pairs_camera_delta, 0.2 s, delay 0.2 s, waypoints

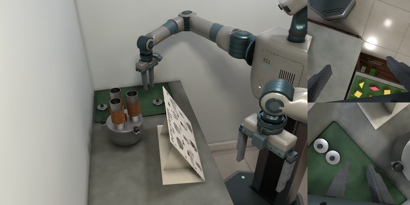R -29 -93 1603, 5 82 58, -68 45 -58, 38. L 305 198 820, 6 81 58, 57 45 -69, 128. Base. Camera 1050, -5 -81 -58

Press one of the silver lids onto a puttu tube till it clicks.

R: position x=+39 y=+20 z=+113 rotation rx=-0.6 ry=-7.7 rz=-5.1 | L: position x=+0 y=+0 z=+0 rotation rx=+0.0 ry=+0.0 rz=+0.1 | base forward=+0 left=+0 turn_left=+0.0
